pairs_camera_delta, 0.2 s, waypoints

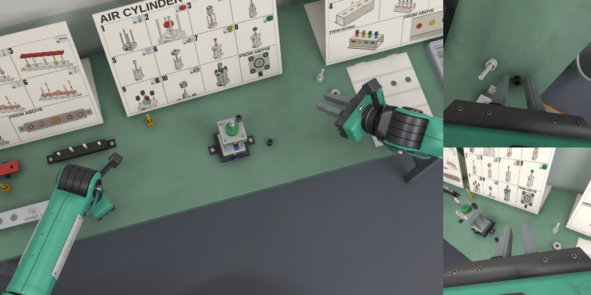R 233 -102 1270, -64 -32 70, 62 -75 23, 19. L -292 134 1369, 1 29 96, 62 75 -23, 30. Camera 1373, 0 -30 -95

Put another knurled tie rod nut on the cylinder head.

R: position x=-1 y=+1 z=+0 rotation rx=-0.2 ry=+0.1 rz=+0.0 | L: position x=+0 y=+0 z=+1 rotation rx=+0.2 ry=+0.1 rz=-0.2 grip=-29
